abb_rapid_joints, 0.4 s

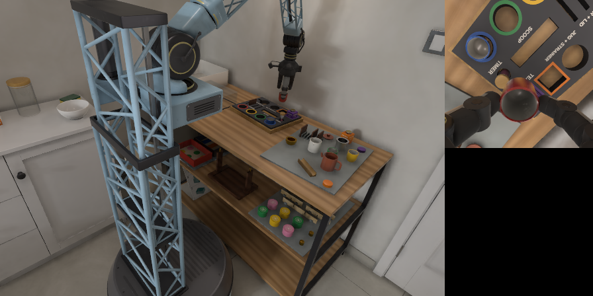R joints 6 50 14 93 -17 39 -18, 783 46 957, 1 0 -100, 83 56 1, 40, tips 0 -32 176, 30 98 175, 0 31 177, -30 99 175. Torso joints 634. Base. Camera -412 -721 1499, 59 59 -55, 73 -68 5
MoveAbsJ [6.0,49.6,13.8,93.3,-16.8,38.7,-17.9], vmax, fine, tool0;
g_MoveTo 39.7;
Set_thumb [0.0,-32.4,175.6];
Set_index [30.3,98.4,175.1];
Set_middle [0.0,30.6,177.4];
Set_ring [-30.3,98.6,175.0];
Set_torso [633.7];
Set_base [0.0,0.0,0.0];

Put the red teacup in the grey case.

MoveAbsJ [-5.3,48.3,11.3,96.2,-13.6,36.5,-4.8], vmax, fine, tool0;
g_MoveTo 24.9;
Set_thumb [0.0,-22.8,173.0];
Set_index [30.3,95.1,176.3];
Set_middle [0.0,15.7,173.5];
Set_ring [-30.3,95.3,176.3];
Set_torso [635.1];
